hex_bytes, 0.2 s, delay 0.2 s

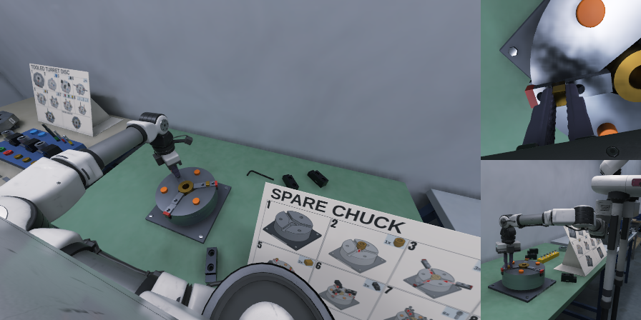R -261 485 430, 1 100 1, 64 0 -77, 13. Base. Camera 614, 0 70 72, 100 0 0

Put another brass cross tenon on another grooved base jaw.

7FB7F67EC800800800FFF800800800
